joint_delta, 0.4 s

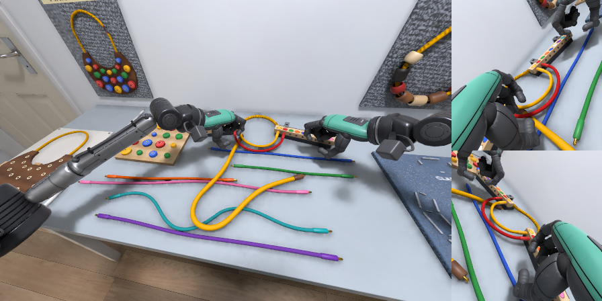R joints 61 60 -42 109 83 -45 -9, 593 -155 57, 20 29 -94, 68 64 35, 16, tips 17 25 107, 17 68 108, 7 43 74, -10 40 66, -21 39 60. L joints 66 49 -49 109 69 -48 6, 595 71 57, 18 -31 -93, -69 63 -35, 15, tips 17 -26 107, 17 -68 108, 6 -44 74, -10 -40 66, -21 -39 59. Torso joints 125. Base. Head 10 27. Camera 217 16 380, 71 16 -69, 17 -98 -5

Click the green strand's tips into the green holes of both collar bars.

R499565494596327432783501t500500500i500500500m500500500r500500500l500500500 L517463473588273321817501t500500500i500500500m500500500r500500499l500500500 B500500500 E500500
